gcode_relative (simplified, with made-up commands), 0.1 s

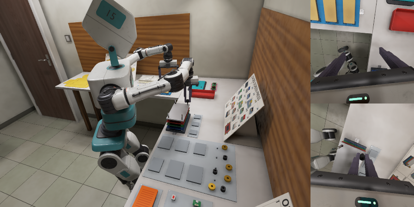R 492 54 935, 0 -1 -100, 98 -19 0, 18. L 410 310 980, 0 0 -100, 97 -22 0, 122. Base. Camera 226 -939 1516, 4 86 -50, 99 -10 -9

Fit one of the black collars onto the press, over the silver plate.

T1 G91 G1 X0.0 Y0.0 Z-2.6 A0.0 B0.0 C0.0 S7.8
